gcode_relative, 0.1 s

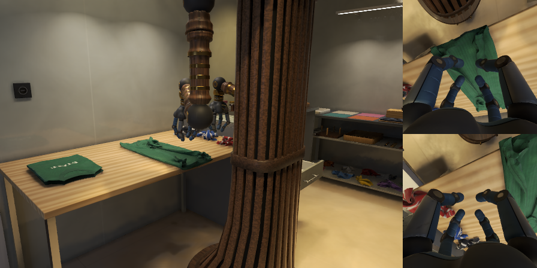R 413 -255 954, 9 -4 -100, 92 38 7, 46, tips 0 -33 179, 33 0 179, 0 32 178, -32 0 179. L 394 32 954, 8 -4 -100, -38 92 -6, 45, tips 0 32 179, 33 0 179, 0 -33 179, -33 0 179. Base. Camera -747 1070 1319, 68 -70 -22, -71 -70 0

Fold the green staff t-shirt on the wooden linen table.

T1 G91 G1 X-2.9 Y11.6 Z-7.1 A0.0 B0.2 C1.7 S46.0
T2 G91 G1 X-1.5 Y6.6 Z-7.5 A0.1 B0.2 C1.7 S45.6
